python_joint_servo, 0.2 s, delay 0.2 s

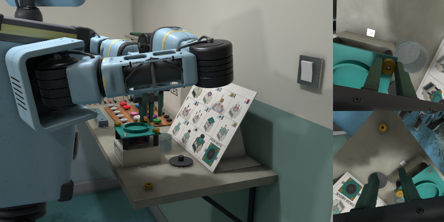R joints 108 36 -88 123 -81 92 -139, 341 -120 220, 0 0 -100, -71 70 0, 35. L joints 107 23 -105 97 95 -77 -31, 446 78 128, 1 0 -100, 97 -24 1, 23. Torso joints 509. Base. Camera -271 -1024 529, 57 78 -27, 81 -59 1
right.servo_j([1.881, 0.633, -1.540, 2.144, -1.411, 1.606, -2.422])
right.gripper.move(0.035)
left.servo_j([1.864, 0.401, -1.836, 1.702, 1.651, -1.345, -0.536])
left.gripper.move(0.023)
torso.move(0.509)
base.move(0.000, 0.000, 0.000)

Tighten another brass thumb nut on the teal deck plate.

right.servo_j([1.877, 0.634, -1.542, 2.142, -1.413, 1.604, -2.425])
left.servo_j([1.843, 0.395, -1.818, 1.686, 1.647, -1.366, -1.469])
left.gripper.move(0.018)
